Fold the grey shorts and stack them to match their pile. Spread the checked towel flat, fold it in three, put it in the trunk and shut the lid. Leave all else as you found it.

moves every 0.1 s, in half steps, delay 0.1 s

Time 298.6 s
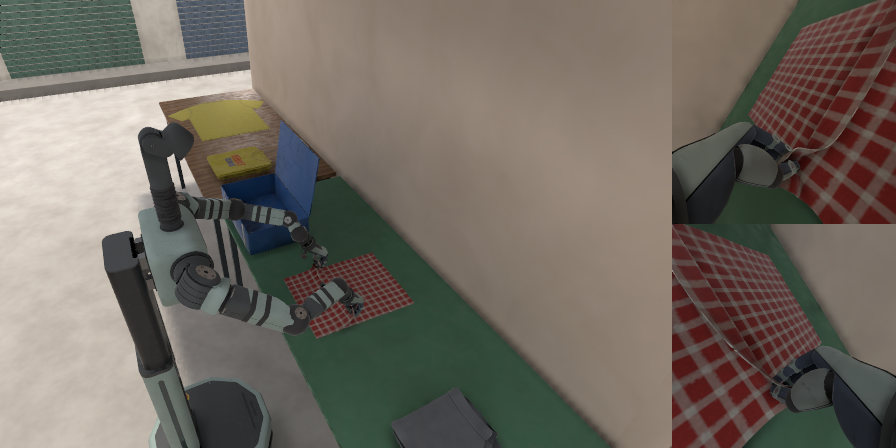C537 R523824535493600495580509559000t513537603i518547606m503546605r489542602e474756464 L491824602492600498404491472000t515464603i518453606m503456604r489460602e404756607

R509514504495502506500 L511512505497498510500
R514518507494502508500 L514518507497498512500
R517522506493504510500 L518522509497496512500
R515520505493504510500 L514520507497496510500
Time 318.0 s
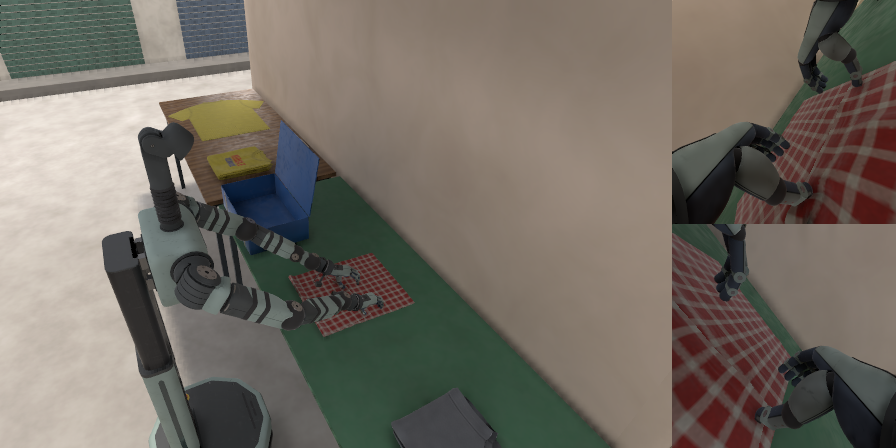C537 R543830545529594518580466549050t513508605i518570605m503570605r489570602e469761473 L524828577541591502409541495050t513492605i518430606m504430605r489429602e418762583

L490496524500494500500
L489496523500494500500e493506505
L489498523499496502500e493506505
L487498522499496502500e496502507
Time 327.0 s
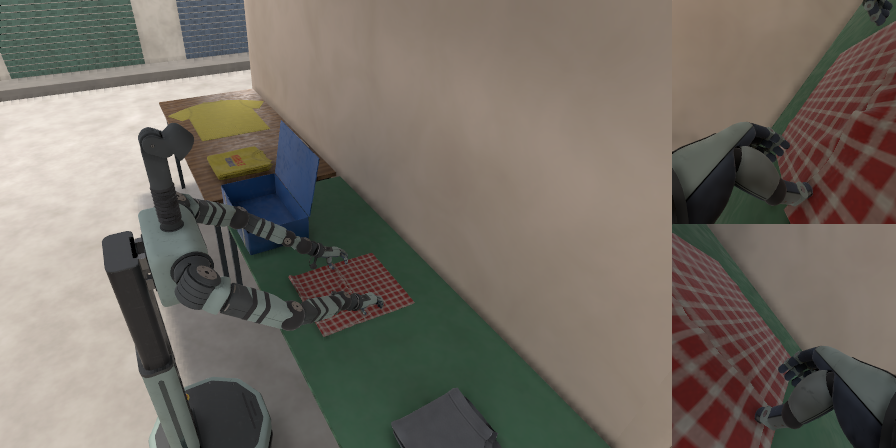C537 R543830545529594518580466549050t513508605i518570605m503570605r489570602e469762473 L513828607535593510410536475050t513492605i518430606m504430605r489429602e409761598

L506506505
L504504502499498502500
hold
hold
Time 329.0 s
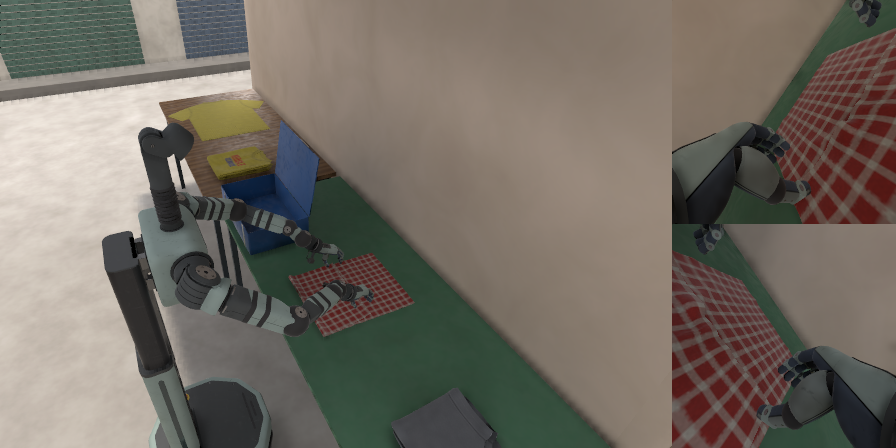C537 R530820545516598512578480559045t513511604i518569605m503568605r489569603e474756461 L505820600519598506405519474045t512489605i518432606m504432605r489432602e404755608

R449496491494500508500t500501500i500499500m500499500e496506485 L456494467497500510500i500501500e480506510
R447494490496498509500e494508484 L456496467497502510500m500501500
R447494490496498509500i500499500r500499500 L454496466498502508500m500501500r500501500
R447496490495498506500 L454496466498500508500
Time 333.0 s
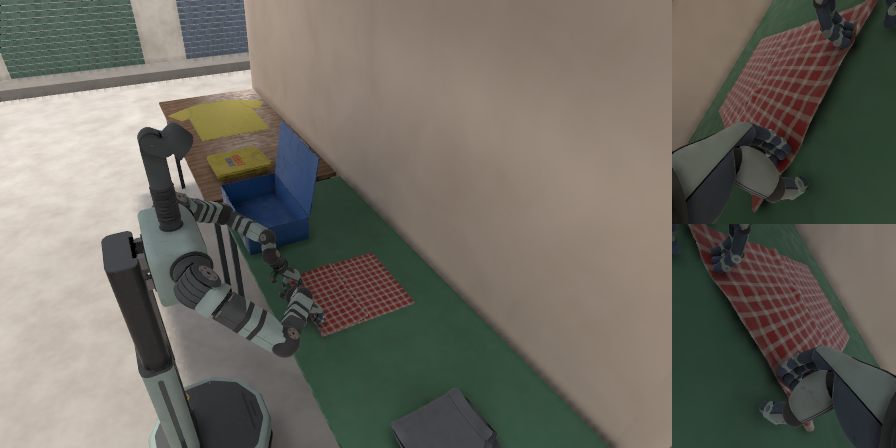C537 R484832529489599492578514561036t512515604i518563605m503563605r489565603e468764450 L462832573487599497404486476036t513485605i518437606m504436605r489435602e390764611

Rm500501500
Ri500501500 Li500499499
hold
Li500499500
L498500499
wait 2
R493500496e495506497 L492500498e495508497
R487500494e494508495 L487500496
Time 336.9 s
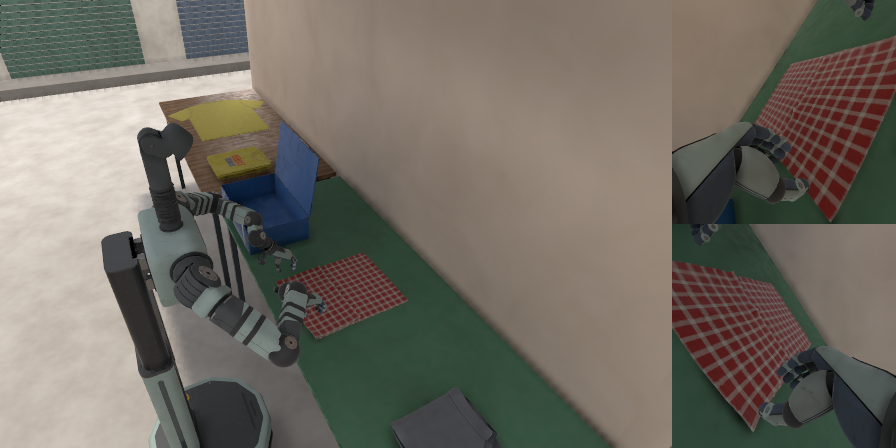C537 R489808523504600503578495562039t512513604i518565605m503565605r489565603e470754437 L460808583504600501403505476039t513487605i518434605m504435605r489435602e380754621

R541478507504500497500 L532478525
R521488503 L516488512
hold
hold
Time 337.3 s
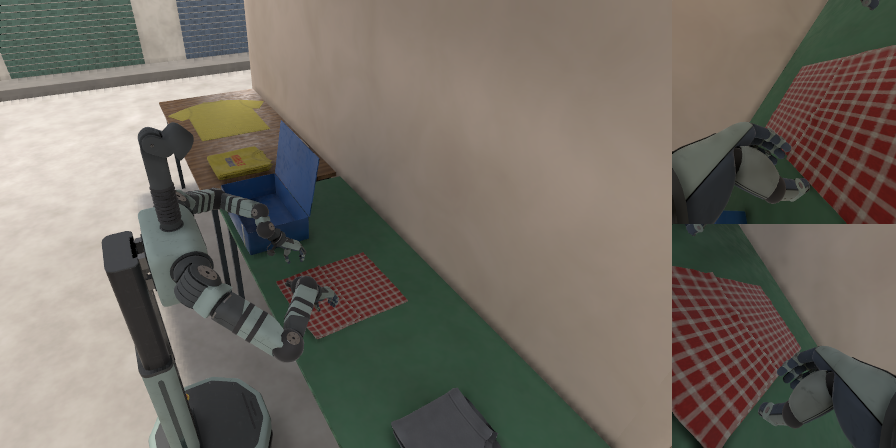C537 R497804525505600505578493562039t512513604i518565605m503565605r489565603e471753438 L466805588506600501403506476039t513487605i518434605m504435605r489435602e382752621

hold
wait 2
L498498499
R497500501
hold
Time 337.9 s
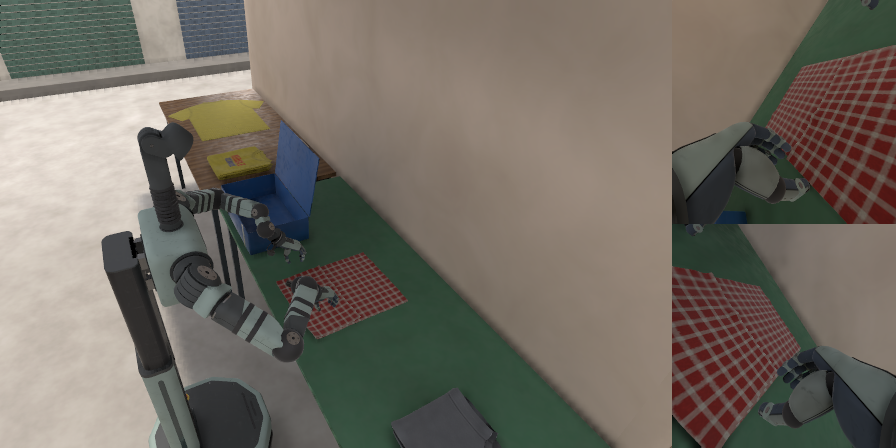C537 R497804525505600505578493562039t512513604i518565605m503565605r489565603e471753438 L466805588506600501403507476039t513487605i518434605m504435605r489435602e382752621

hold
hold
B503500500
B510501500
B521501500
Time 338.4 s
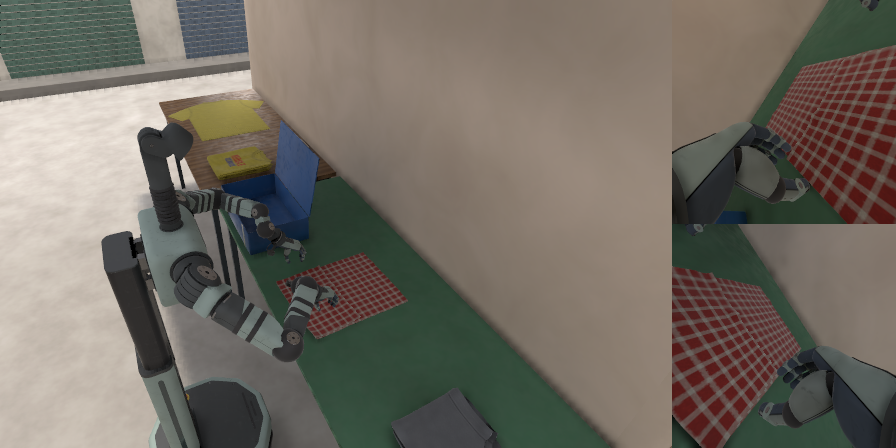C537 R497804525505600505578493562039t512513604i518565605m503565605r489565603e471753438 L466804588507600501403507476039t513487605i518434605m504435605r489435602e382752621

R504502502 B532502501
B541502501
B547503501
B550503501
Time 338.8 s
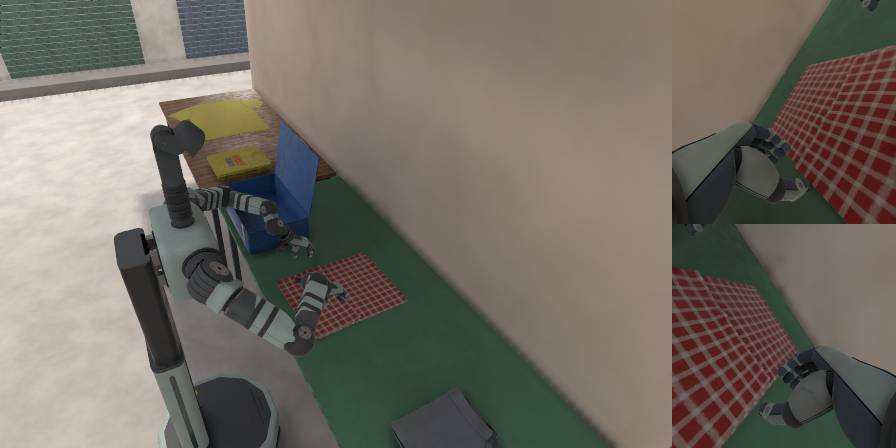C537 R510804532505600505578493562039t512513604i518565605m503565605r489565603e487753447 L479804595507600501403507476039t513487605i518434605m504435605r489435602e397752630

B549503501
B546503500
B540502500
B532502501
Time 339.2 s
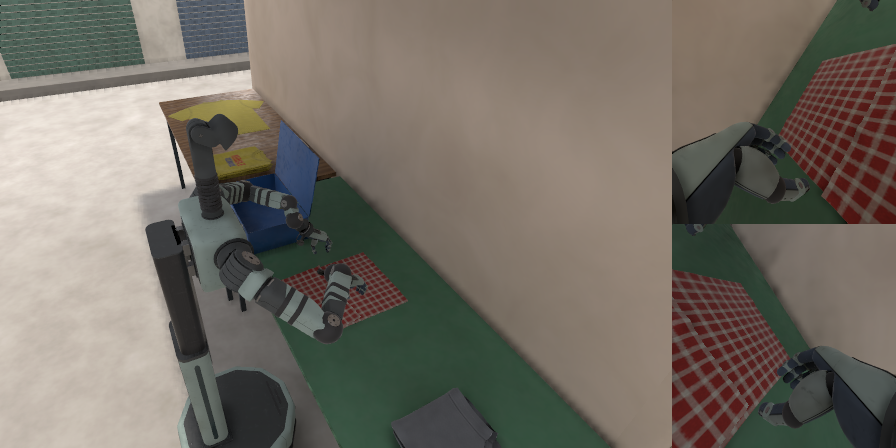C537 R528805543505600505578493562039t512513604i518565605m503565605r489565603e504753456 L497805606506600501403506475039t513487605i518434605m504435605r489435602e414752640

B522501501
B511501500
hold
hold
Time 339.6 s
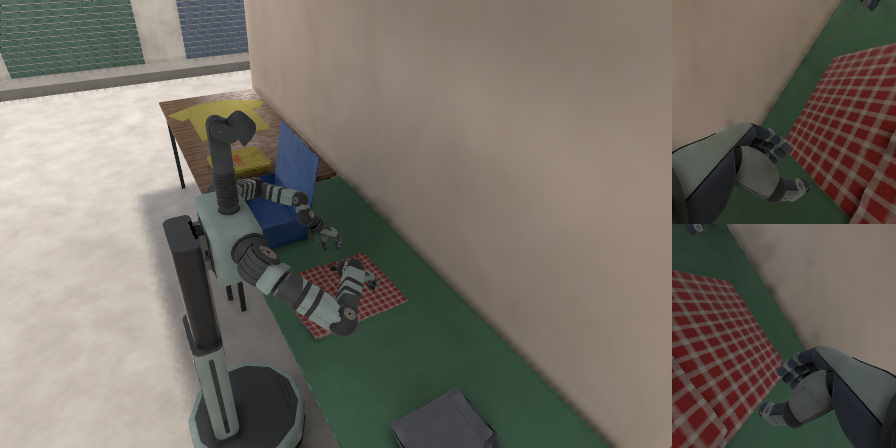C537 R535805547505600505578493562039t512513604i518565605m503565605r489565603e509753459 L504805610506600501403506475039t513487605i518434605m504435605r489435602e419752643

hold
hold
hold
hold
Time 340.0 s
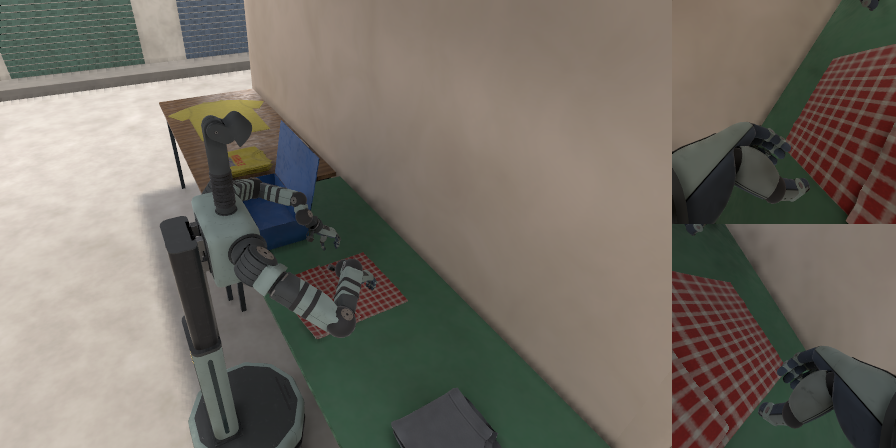C537 R534804546505600505578493562039t512513604i518565605m503565605r489565603e509753460 L503804609507600501403507475039t513487605i518434605m504435605r489435602e419752642

hold
hold
hold
hold
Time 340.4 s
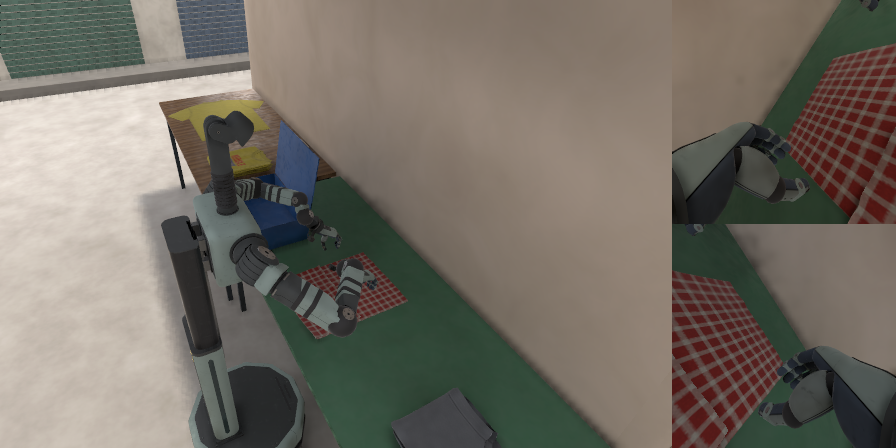C537 R535804547505600505578493562039t512513604i518565605m503565605r489565603e509753460 L503804609506600501403507475039t513487605i518434605m504435605r489435602e419752643

R517496506 L513496509
R537494516501500498500 L533494519501500498500
R563490527502498496500 L556490532502498496500
R580488533e515494537 L571488542502498496500e537496489
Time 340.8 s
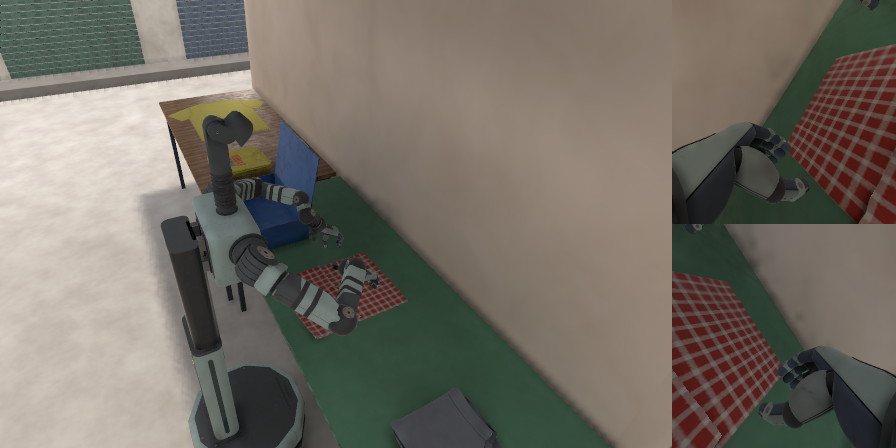C537 R540804549506600505578492562039t512513604i518565605m503565605r489565603e511752463 L508804612507600502403507475039t513487605i518434605m504435605r489435602e422751642

R591484536504498497500e517492546 L580484546502498496500e543494485
R591484538504498497500e516490553 L580484546500498496500e548490484
R589484537502498496500e516484557 L578484545501496494500e550488480
R589484537502498496500e517482564 L577484547e552486477
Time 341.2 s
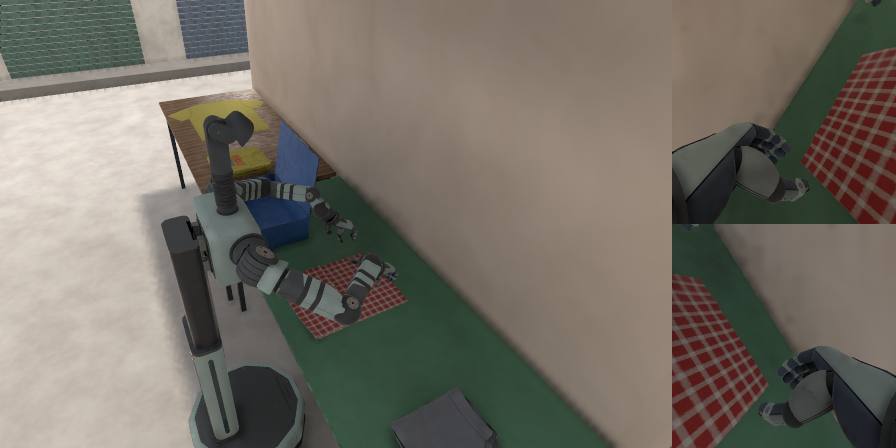C537 R560801557507599507577490563039t512513604i518565605m503565605r489565603e514749473 L525801622510600502404510473039t513487605i518434605m504435605r489435602e432749639

R590484535503498495500e514478571 L579484548503498495500e561484472
R588486534503498495500e511476577 L577484547503498495500
R569488527 L560488536
R547490519 L539490524502498496500
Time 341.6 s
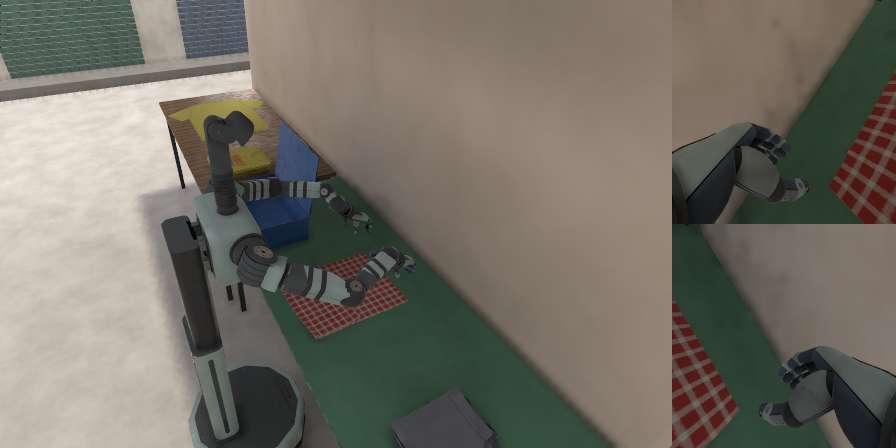C537 R579798565510599508575487565039t512513604i518565605m503565605r489565603e517744488 L542798632512599503405513472039t513487605i518434605m504435605r489435602e443745633

R521492506501500498500 L519494512
R504496500
R497498496
hold
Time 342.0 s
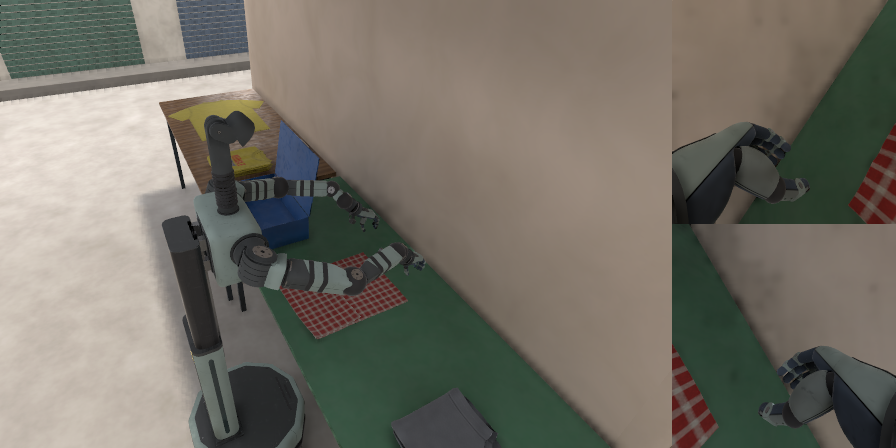C537 R583797567511599509575486565039t512513604i518565605m503565605r489565603e517743491 L546797634514599504405514471039t513487605i518434605m504435605r489435602e445744632

hold
hold
R496502498 L496502498
R496510498e499514506 L496510498e507512495
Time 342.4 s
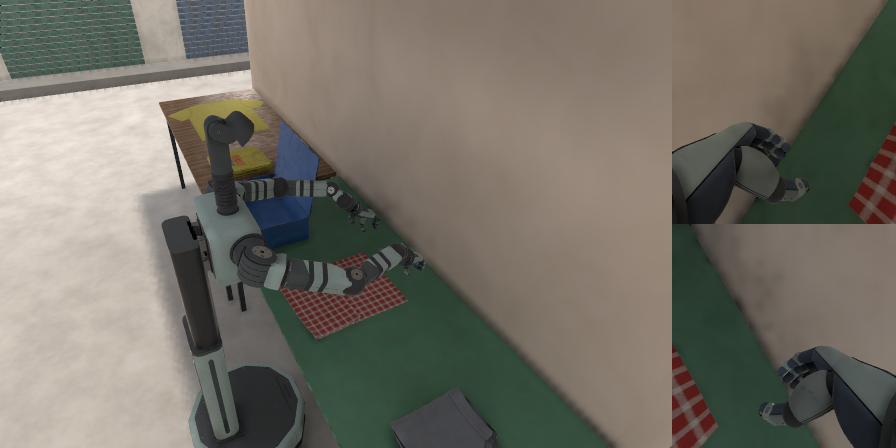C537 R584797567511599509575486565039t512513604i518565605m503565605r489565603e517743491 L546798634514599504405514471039t513487605i518434605m504435605r489435602e445745632

R496526498e499530506 L496524498e507528495
R496540498e498542508 L498538499e507542495
R498550499e498546508 L498550499e506546492
R498552499e497546510 L496552498e506546492
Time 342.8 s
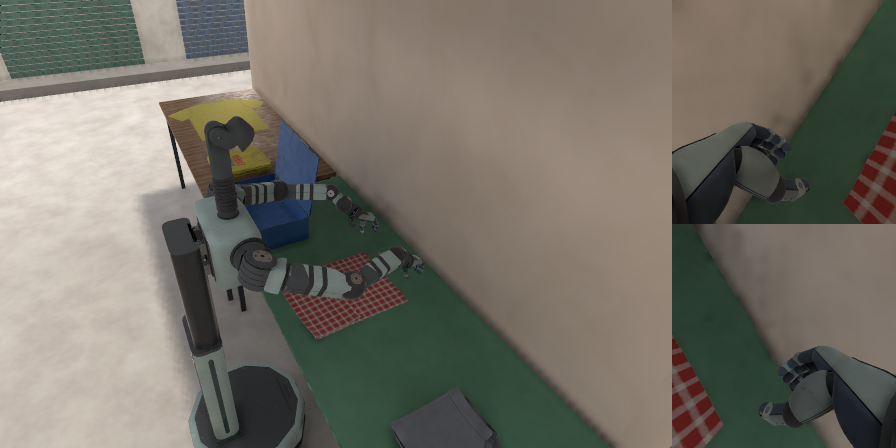C537 R583804566511599509575486565039t512513604i518565605m503565605r489565603e517751492 L546804634514599504405514471039t513487605i518434605m504435605r489435602e445752631

R496546498e498542508 L496546498e505542494
R496538498e499540506 L498538499e507540495
R496536498e499542506 L498536499e507540495
R496536498e499540506 L496536498e507540495
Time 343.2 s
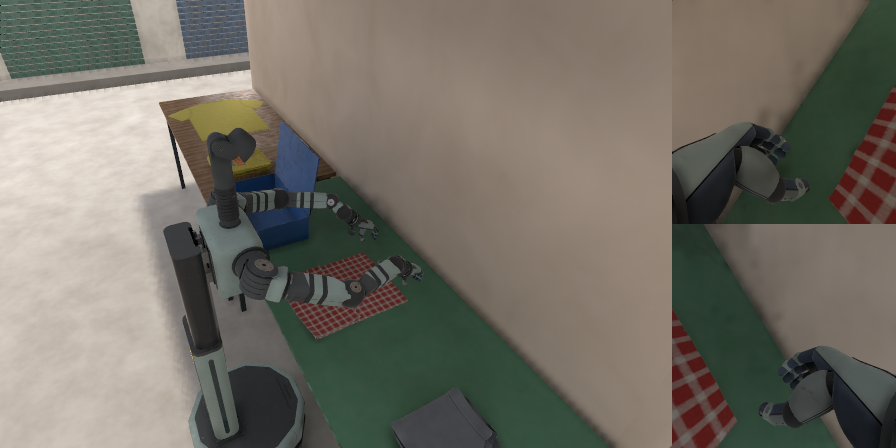C537 R583814566511599509575486565039t512513604i518565605m503565605r489565603e517760492 L546814634514599504405514472039t513487605i518434605m504435605r489435602e445761631

R496538500e499538506 L496536498e506538496
R496540498e501540507 L498540499e507542495
R496540498e499542506 L498542499e507544495
R498540499e499542506 L496542498e505542494
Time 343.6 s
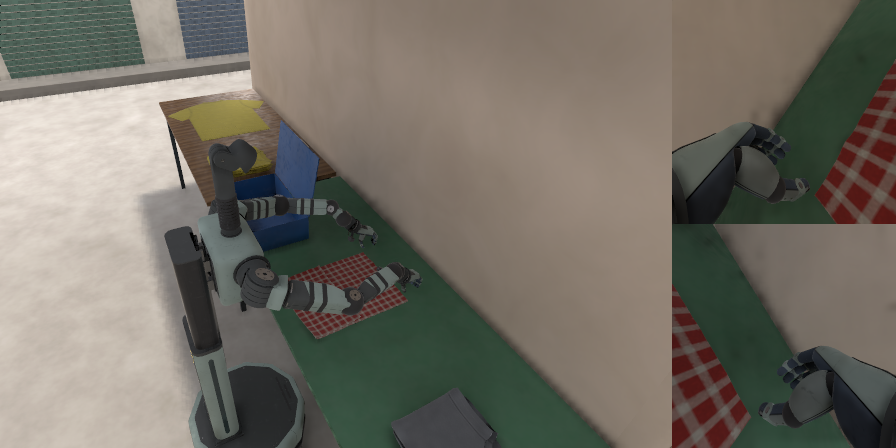C537 R583822566511599509575486565039t512513604i518565605m503565605r489565603e517766492 L546822634514599504405514471039t513487605i518434605m504435605r489435602e445768631

R498534499e501538507 L496532500e505538498
R496520498e502530505 L497520501e505530498
R496506498 L498506499e506514496
Le507502495
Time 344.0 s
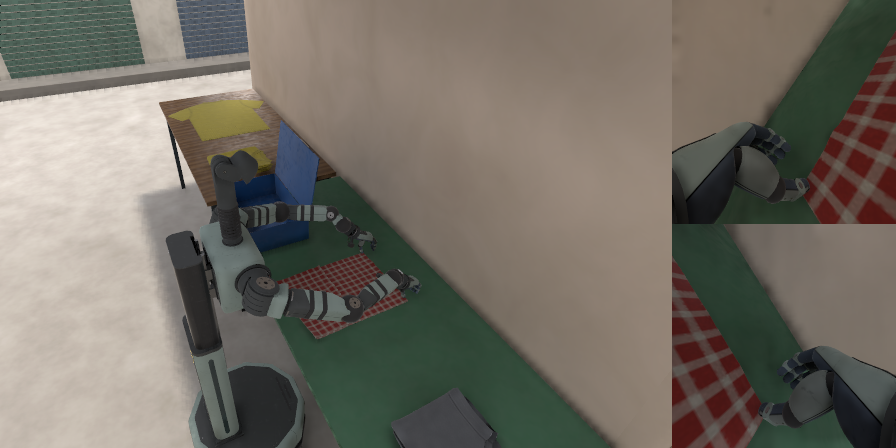C537 R583829566511599509575486565039t512513604i518565605m503565605r489565603e517775491 L546829635514599504405514471039t513487605i518434605m504435605r489435602e445776632

hold
hold
hold
R498500499 L498502499
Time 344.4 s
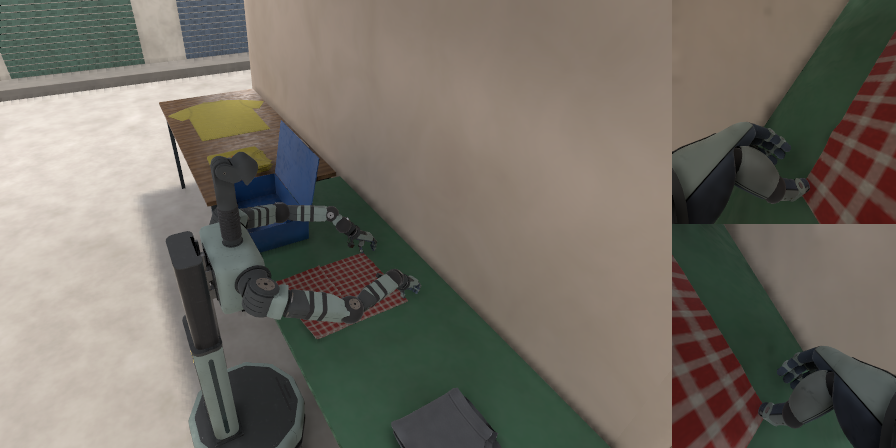C537 R583829566511599509575486565039t512513604i518565605m503565605r489565603e517775491 L546829634514599504405514471039t513487605i518434605m504435605r489435602e445776632

R499502497 L497504501
R499506497 L499508502
R499510497 L499510502
R499512497 L499510502
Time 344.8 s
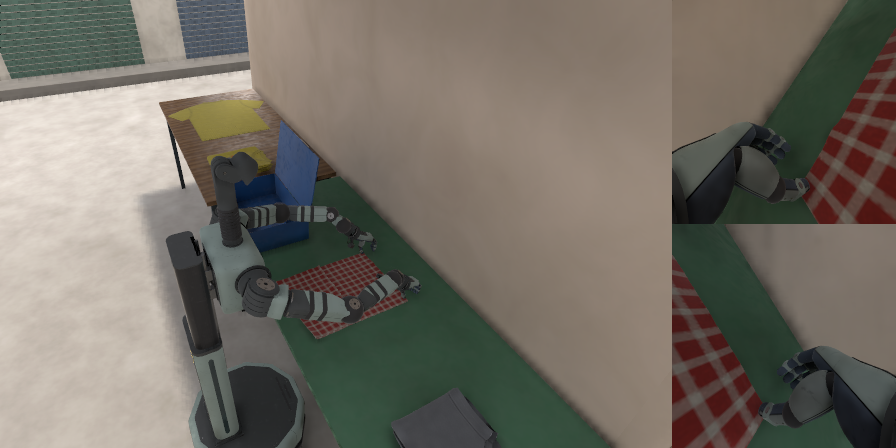C537 R584830566511599509575486565039t512513604i518565605m503565605r489565603e517775492 L546831635514599504405514472039t513487605i518434605m504435605r489435602e446777631

R499512497 L497510501
R498508499 L496510498
R497504501 L496508498
R498506499 L498508499499500502500
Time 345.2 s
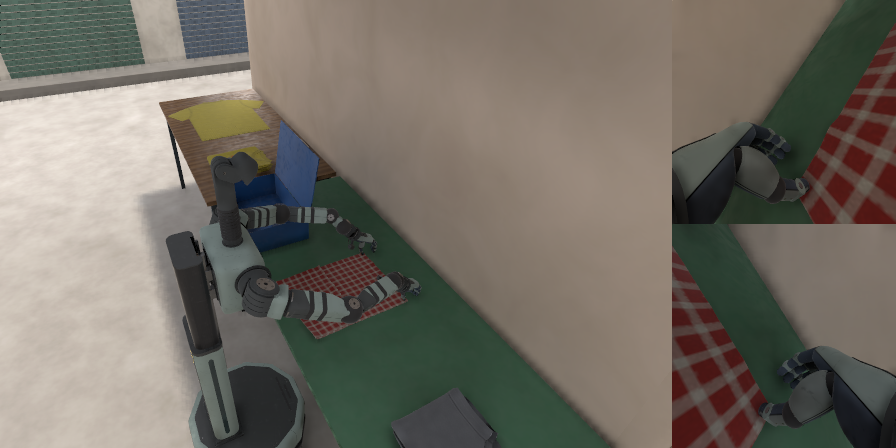C537 R584832566511599509575486565039t512513604i518565605m503565605r489565603e516776493 L546832635514599504405515471039t512486605i518434605m504435605r489435602e446777631

R498506499502500501500
Lt501502500
Rt502500500
hold
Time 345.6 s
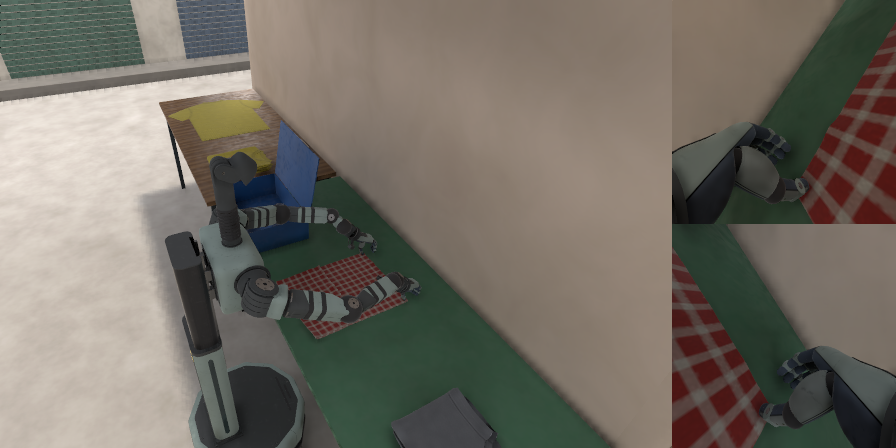C537 R584832566510599510575486565040t512513604i518565605m503565605r489565603e516776493 L546832635513599504405514471039t512487604i518434605m504435605r489435602e447777630

L497506496
R495504502 L498506495
R493504505 L502506492
R492504507t503500501 L501506489t502502500
R492504507 L502506487
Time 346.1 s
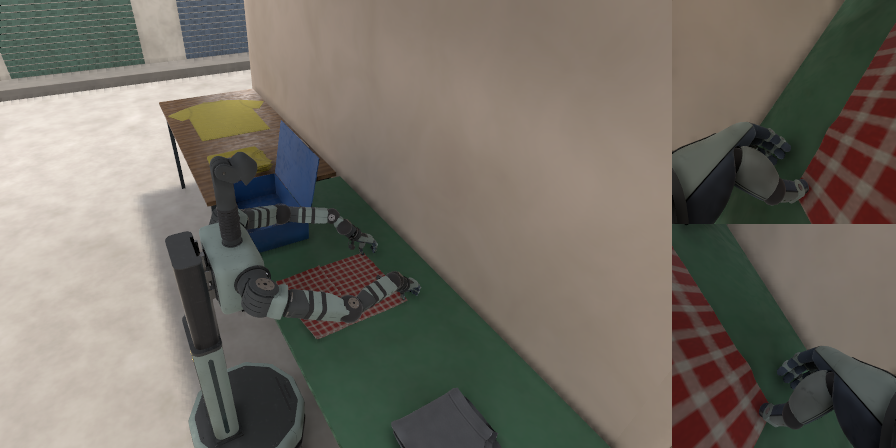C537 R583832567510599509575486565039t512513604i518565605m503565605r489565603e516776493 L547832634513599504405514471040t511487604i518434605m504435605r489435602e447777630

R494504508 L501506489
R495506506 L502506492t503501501
R494506504t503499500 L501506494
Lt504501501
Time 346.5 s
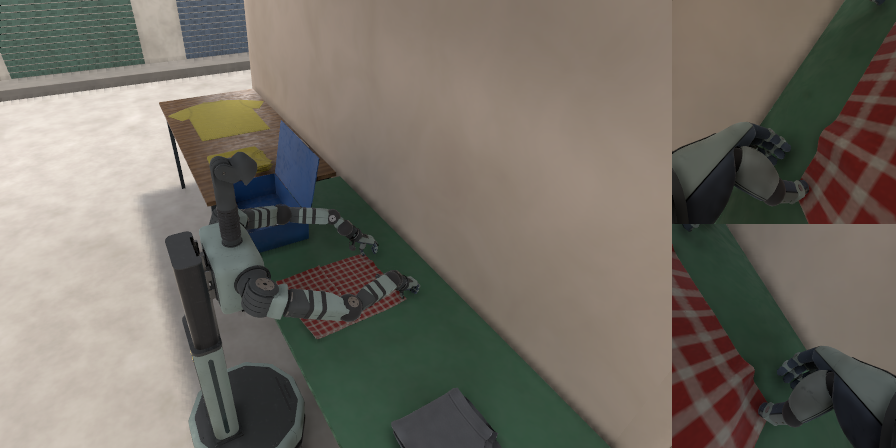C537 R583832569510599509575486565039t512513605i518565605m503565605r489565603e516776494 L548832633513599504405514471041t511488604i518434605m504435605r489435602e448777629

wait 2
Lt504500500
Re504486504
Re508472506
Rt502498500e508470506
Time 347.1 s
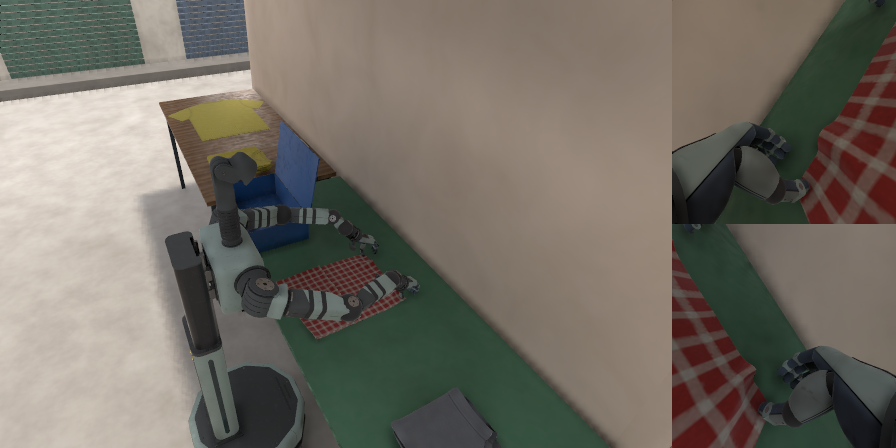C537 R582832569510599509575486565039t513514604i518565605m503565605r489565603e517773494 L548832632513599504405513471040t513487604i518434605m504435605r489435602e448777629

Re507472508
R499504497e505472509
Re504472511
Re503472513
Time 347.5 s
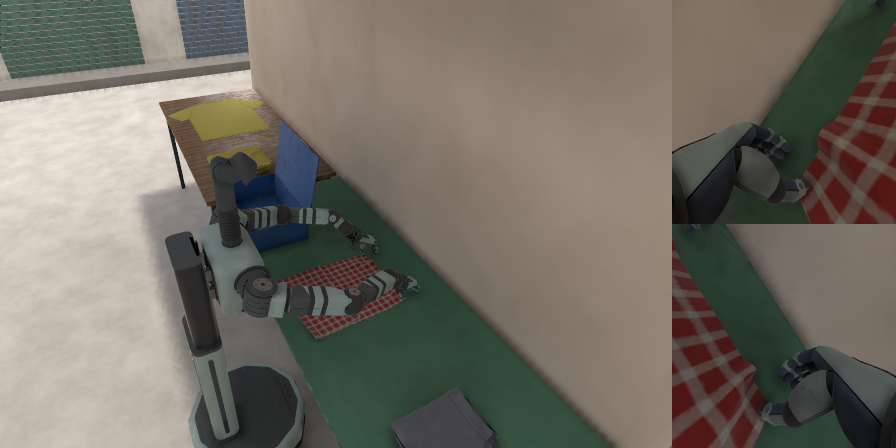C537 R582832569510599509575486565039t513513604i518565605m503565605r489565603e518768495 L548832633513599504405513471040t513487604i518434605m504435605r489435602e448777629

Re502474514
Re501474516
Rt500498500e500474518
Re500476522
